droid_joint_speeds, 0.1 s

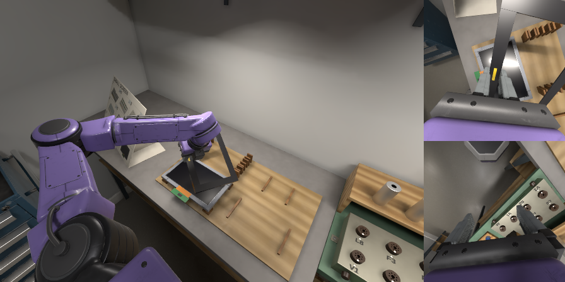R joints 124 74 64 126 66 111 -131, 400 -280 241, 0 0 -100, 57 82 0, 94. L joints 105 84 71 122 24 123 59, 418 444 182, 3 44 -90, 91 -39 -16, 22. Torso joints 838. Base. Camera 112 56 700, 55 50 -67, 67 -74 0

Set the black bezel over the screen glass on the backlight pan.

[0.00, 0.00, 0.00, 0.00, 0.00, 0.00, 0.00, 0.00, -0.11, 0.43, -0.10, -0.05, 0.96, -0.78, 0.87, 1.00, 0.000, 0.000, 0.000, 0.00]
